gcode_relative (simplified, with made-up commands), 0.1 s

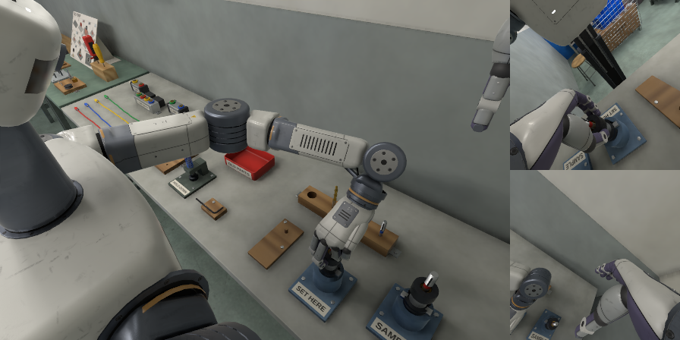R 488 -282 486, 0 0 -100, 100 0 0, 96, tips 15 -12 123, 21 106 124, 4 106 125, -13 107 122, -28 104 102. L 399 -146 128, -1 0 -100, 99 -11 -1, 29, tips 23 -26 124, 23 -68 124, 5 -72 125, -10 -43 56, -22 -42 51. Camera 77 -309 674, 49 57 -66, 70 -71 -8

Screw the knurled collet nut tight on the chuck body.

T1 G91 G1 X0.0 Y-0.2 Z0.0
T2 G91 G1 X-0.2 Y0.2 Z-0.5 A0.2 B0.0 C-1.7 S10.5
T2 M100 (middle) 0.6 1.6 -0.8
